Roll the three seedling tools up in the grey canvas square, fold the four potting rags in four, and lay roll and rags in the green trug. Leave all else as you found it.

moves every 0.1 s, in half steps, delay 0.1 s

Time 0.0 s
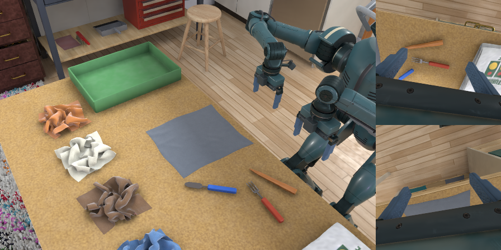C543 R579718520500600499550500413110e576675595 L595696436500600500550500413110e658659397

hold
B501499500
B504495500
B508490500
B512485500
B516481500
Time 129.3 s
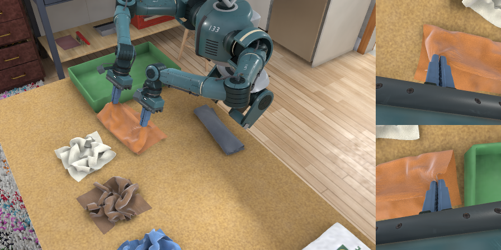C543 R429730528472592474432500573003e434669617 L460729493473593475432500573002e540671469

R518526520 L519528518
R518524517 L518528517
R517524515 L516528516
R515522514 L515526514
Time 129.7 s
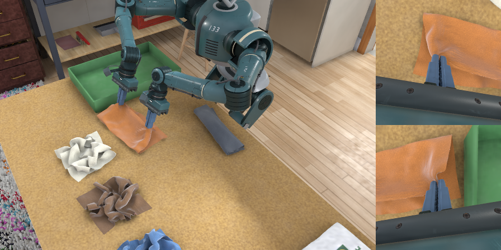C543 R432735532473593475432500573003e434670619 L464735497473593475432500573002e541673469

R514522513 L515526514
R514522513 L514526513
R512522512 L510526511
R509522508 L508524510
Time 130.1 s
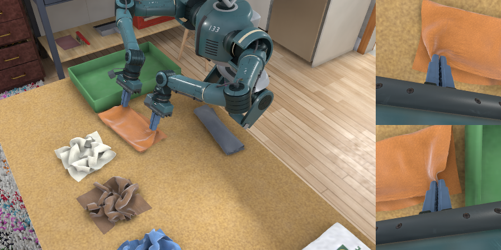C543 R436741535473593475432500573003e433672620 L467741500473593474432500573002e541676469

R506514506 L506516506
hold
hold
L500500500
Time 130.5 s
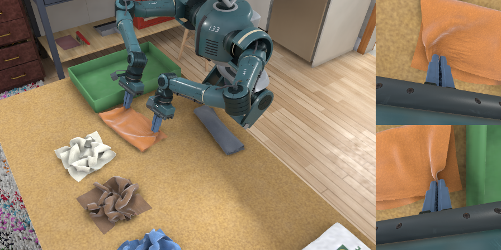C543 R437743536473593475432500573003e433673621 L468744501473593475432500573002e541677469

hold
R502500504 L505500503
R505500507 L508500507e500490500
R507502509 L509502508e500494500
R507502509 L508500507
hold
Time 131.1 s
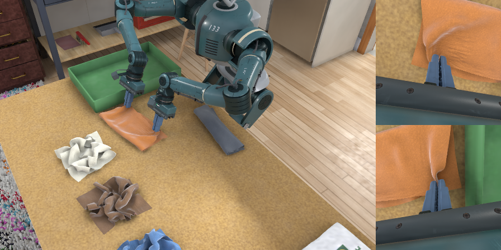C543 R438743538473593475432500573003e433673622 L470744503473593475432500573002e541677469

L503500499
hold
L500500500
R500500500500500500533 L500500500500500500534
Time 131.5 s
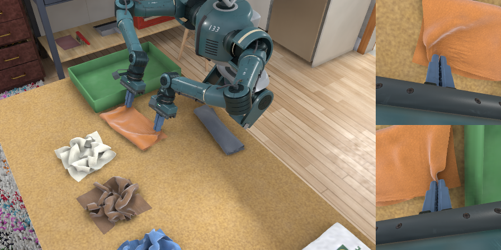C543 R438743538473593475432500573003e433673622 L470744503473593475432500573002e541677468

hold
L500500500
hold
hold
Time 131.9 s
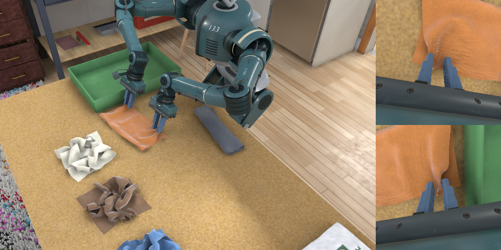C543 R438743538473593475432500573021e433673622 L470744503473593475432500573025e541677468

hold
hold
hold
R504484505500502500500 L505484503501502498500
R508466507501506498500 L509468505502506497500
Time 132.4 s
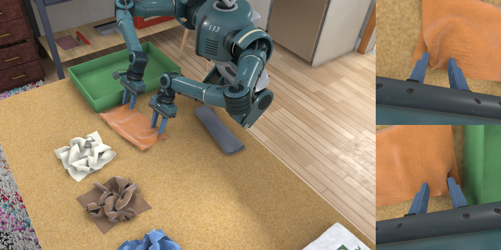C543 R438743538473593475432500573036e432672622 L470744503473593475432500573036e542676468

R509458508502506497500 L511462504502506497500
R510458511505506496500 L512466503502506497500
R510456515506508494500 L514466499505504496500
R510454522505510491500 L517466494507504492500
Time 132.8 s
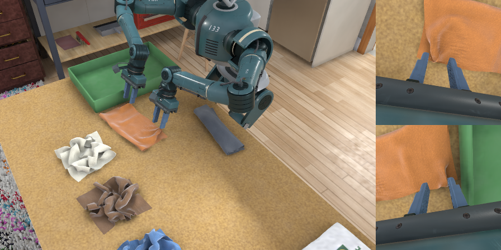C543 R440735540474594478435500576036e433669623 L472737503474594477435500576036e544673468

R506452534505512491500 L522466483508504491500
R502452545508512491500e500466535 L527466474508502491500
R497450556508512491500e501468542 L534466462508502491500
R497448565508512491500 L539468453508502491500
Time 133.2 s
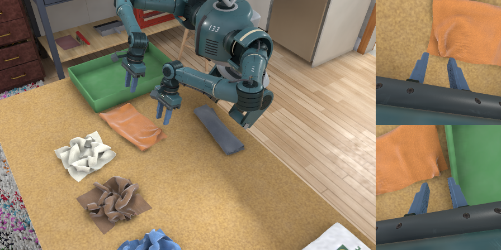C543 R441725547478596484442500581036e433663628 L477729500479596483437500578036e551671467

R494446573506512490500 L542468448508502491500
R493450575506512490500 L542472448508502491500
R495470548 L527482465
R497490517504502498500
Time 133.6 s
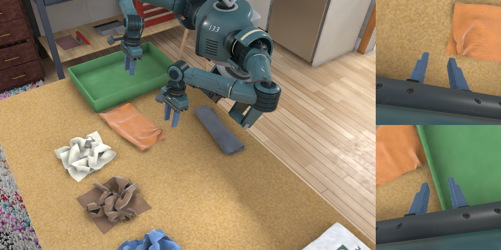C543 R440713562484598490449501586036e433658642 L486722489485598489438500579036e564671465

hold
hold
L472522523503498495495e454492503
L446542545508494491500e414492508
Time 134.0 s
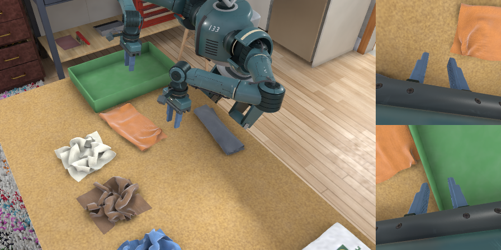C543 R440712565485599492450500587036e433658643 L487721488486598489438500579036e565671465

R498502499 L437550551510492487495
L445546547509492489500
L458542536509492489496
L470538527509492489500
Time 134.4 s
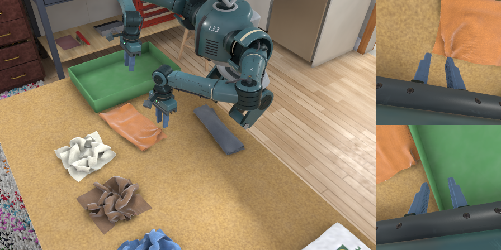C543 R440712564485599492450500587036e433658643 L475731498495600495435500576027e546671468

L481536517
L490532508503498499500
L495530504502500501500
L495530504
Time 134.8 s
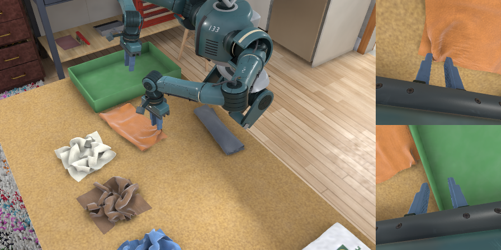C543 R440712564485599492450500587036e433658643 L471740502500600500432500573023e538675470

L495526504
L496524502
L497522501
L499518502
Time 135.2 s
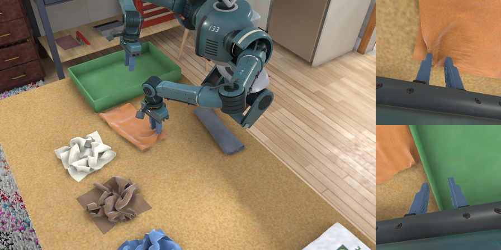C543 R440712564485599492450500587036e433658643 L470745503500600500432500573023e537677470

L500510500
L500506500
hold
hold
L505506496500500500532
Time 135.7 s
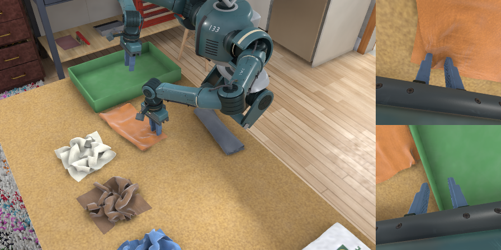C543 R440712564485598492450500587036e433658643 L470747503500600500432500573024e537678470

L509506493
L511506490
L512506488
L512506488
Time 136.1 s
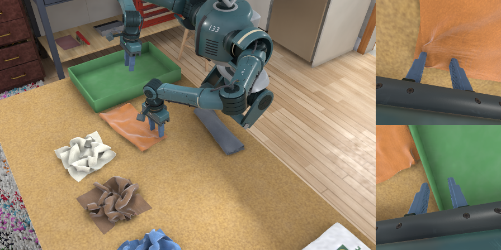C543 R440712565485599492450500587036e433658643 L471747501499600500432500573053e538678469

L511506490
L510506492
hold
hold
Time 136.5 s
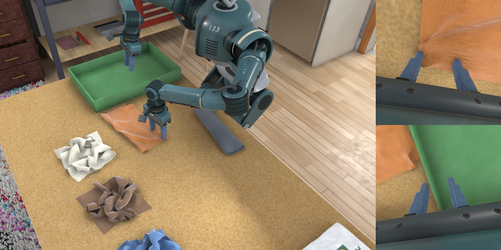C543 R440712564485599492450500587036e433658643 L472747500499600500432500573055e540678469

hold
L504490498
L502472497
L499462495
L499462490
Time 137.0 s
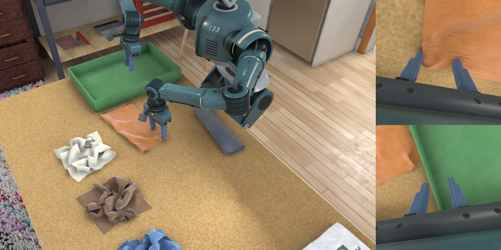C543 R440712564485599492450500587036e433658643 L472743500500600500432500573056e541676469

L494464475
L491466460
L488466445e507480500
L487470439
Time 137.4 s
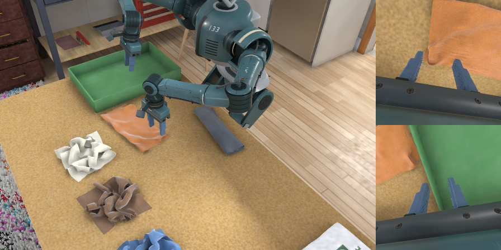C543 R440712564485599492450500587036e433658643 L471736495500600500432500573056e542674468

L490482457
hold
hold
hold
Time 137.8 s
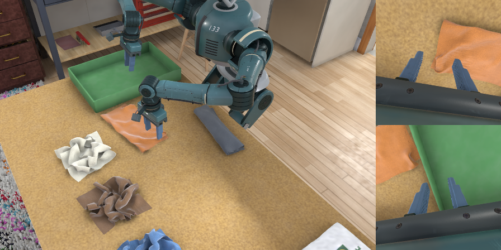C543 R440712564485599492450500587036e433658643 L469732486500600500432500573056e543672468

hold
L495520504502500501495
L490538508505500503500
L489544510504500505495
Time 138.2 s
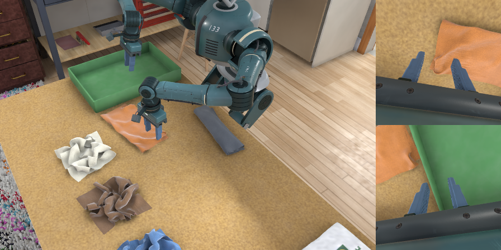C543 R440712564485599492450500587036e433658643 L469735487499600501432499573051e543672468

L492538509504500505500
L496532507502500504496
L499528502
L499524502502500501500
